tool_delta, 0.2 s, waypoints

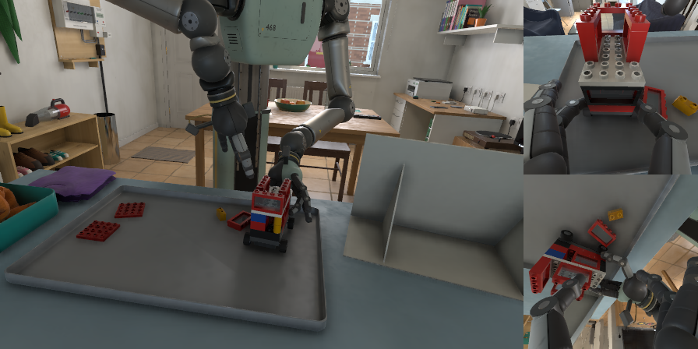R -27 254 681, 31 95 11, -30 -1 96, 75, tips 0 -48 145, 23 103 129, 0 46 147, -23 102 130. L 59 362 673, -21 44 -88, -96 7 26, 58, tips 0 40 145, 23 -77 145, 0 -36 147, -23 -78 145. Base. Camera 410, 2 38 92, 100 -6 0

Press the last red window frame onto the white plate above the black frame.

R512504512506493515501t500499500i500500500m500500500r500500500 L499500500501500500485t500481496i500499499m500528493r500500500 B500500500
